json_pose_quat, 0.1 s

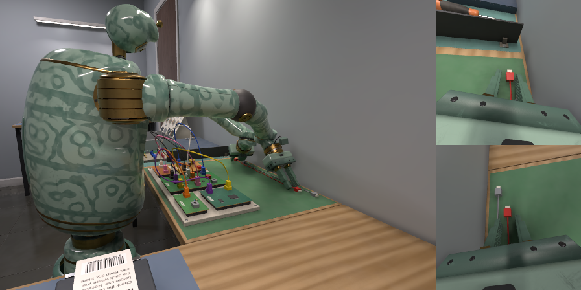R 634 -178 816, 10 -67 -73, -99 -14 0, 29. L 636 227 815, 17 78 -61, 98 -21 0, 30. Base. Camera 48 -824 1121, 41 89 -20, 91 -42 1
{"right": {"position": [0.634, -0.178, 0.816], "rotation": [0.238, 0.701, -0.613, 0.277], "gripper": 0.029}, "left": {"position": [0.636, 0.227, 0.815], "rotation": [0.277, -0.696, -0.566, -0.344], "gripper": 0.030}, "base": [0.000, 0.000, 0.000]}

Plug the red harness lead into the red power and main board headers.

{"right": {"position": [0.634, -0.179, 0.815], "rotation": [0.243, 0.701, -0.611, 0.277]}, "left": {"position": [0.637, 0.227, 0.813], "rotation": [0.275, -0.697, -0.567, -0.343]}}
